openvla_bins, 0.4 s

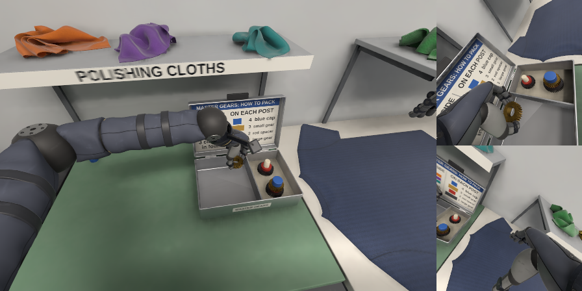R 435 -32 373, 0 73 68, 0 -68 73, 96, tips 15 -12 123, 21 106 124, 4 106 125, -13 107 122, -28 104 102. L 56 46 602, -1 73 68, -59 55 -60, 39, tips 15 -19 124, 24 -73 125, 6 -73 125, -10 -43 56, -22 -42 51. Head 0 43. Camera 569, 0 -73 -68

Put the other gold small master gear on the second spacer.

128 128 128 128 128 128 255 128 128 128 128 128 128 128 128 128 128 128 128 128 128 128 175 116 148 128 128 128 66 128 128 128 128 128 128 128 128 128 128 128 128 128 128 128 128 128
